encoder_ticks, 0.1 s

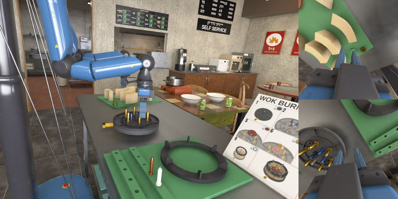R joints 20 0 102 0 -102 6, 414 -338 954, 0 1 -100, -44 -90 -1, 36. L joints 1 13 88 0 -101 -41, 515 221 962, 0 0 -100, -64 -77 0, 23. Torso joints 845. Base. Camera 92 -998 1226, 45 85 -27, 89 -45 7
2280,2049,3211,2053,883,2114,36,2056,2192,3050,2047,903,1584,23,845,0,0,2048

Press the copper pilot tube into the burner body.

2391,2066,3191,2048,882,2133,36,2056,2192,3048,2046,903,1584,23,845,0,0,2048
